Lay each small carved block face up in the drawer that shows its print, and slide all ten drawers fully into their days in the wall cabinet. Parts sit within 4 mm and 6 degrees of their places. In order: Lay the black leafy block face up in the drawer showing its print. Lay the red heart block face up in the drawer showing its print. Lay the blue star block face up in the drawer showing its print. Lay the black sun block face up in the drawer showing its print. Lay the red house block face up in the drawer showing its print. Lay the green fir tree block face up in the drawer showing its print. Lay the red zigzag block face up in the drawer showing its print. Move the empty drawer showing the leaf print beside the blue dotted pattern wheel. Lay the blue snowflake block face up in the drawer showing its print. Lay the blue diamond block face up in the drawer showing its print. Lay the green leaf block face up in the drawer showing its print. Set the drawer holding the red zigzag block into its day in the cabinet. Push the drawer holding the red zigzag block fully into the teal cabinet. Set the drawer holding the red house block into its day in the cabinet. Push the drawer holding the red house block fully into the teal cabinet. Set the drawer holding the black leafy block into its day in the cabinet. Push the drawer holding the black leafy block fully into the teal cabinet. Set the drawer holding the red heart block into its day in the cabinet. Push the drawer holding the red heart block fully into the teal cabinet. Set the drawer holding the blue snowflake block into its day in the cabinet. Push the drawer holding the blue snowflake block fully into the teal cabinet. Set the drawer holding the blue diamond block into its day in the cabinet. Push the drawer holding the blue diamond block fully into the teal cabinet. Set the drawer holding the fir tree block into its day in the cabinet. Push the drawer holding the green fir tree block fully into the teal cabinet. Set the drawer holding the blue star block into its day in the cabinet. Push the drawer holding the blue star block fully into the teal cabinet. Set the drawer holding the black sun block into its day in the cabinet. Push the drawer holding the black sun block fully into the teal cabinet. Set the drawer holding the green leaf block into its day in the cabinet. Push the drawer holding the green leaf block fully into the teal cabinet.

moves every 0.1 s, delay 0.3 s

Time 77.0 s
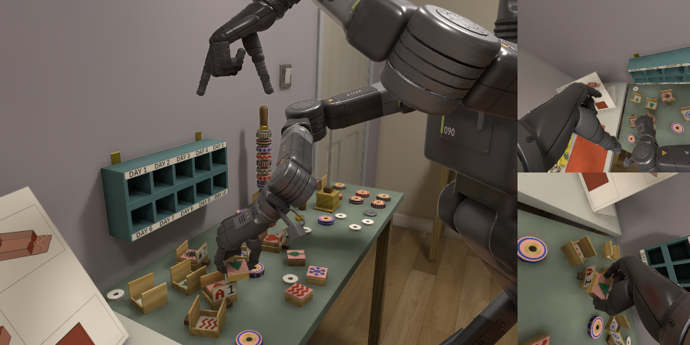C517 R485600423492595530404501472025t515520624i515573625m506545562r490542556l478542551e530534492 L489508414500600500599500515072t515512623i515394624m506457574r490460566l479461559e549497357

R474498514499481500500e499492520
R471498516499480500500e499491519
R468498518500480500500
R468498518500481500500
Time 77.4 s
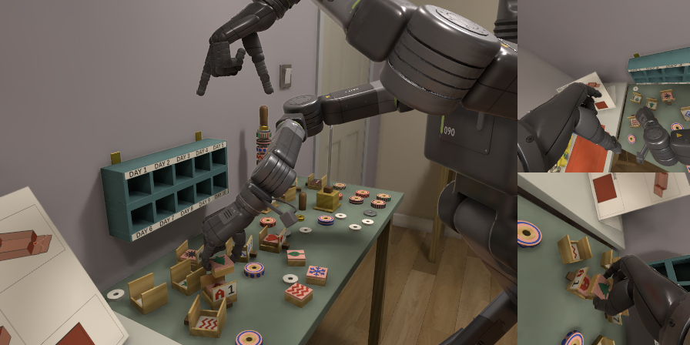C517 R476600427484595527415501447025t515520624i515573625m506545562r490542556l478542551e530532501 L489508414500600500599500515072t515512623i515394624m506457574r490460566l479461559e549497357

R475498514499485500500
R484498509499490501500
R493498504
hold
